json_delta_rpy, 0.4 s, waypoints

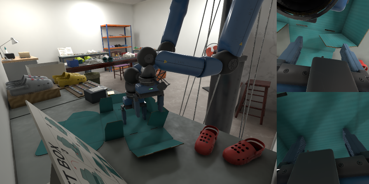R 487 38 15, 0 0 -100, 100 1 0, 93. L 450 142 103, -2 0 -100, -100 -1 2, 94. Base. Camera 654 641 387, -29 -89 -34, -95 32 -4

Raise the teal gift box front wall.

{"right": {"position": {"x": -1.8, "y": -1.1, "z": -12.2}, "grip": 0.98}, "left": {"position": {"x": 22.9, "y": -1.5, "z": -19.5}, "rotation": {"roll": 0.0, "pitch": -0.7, "yaw": 0.1}}}
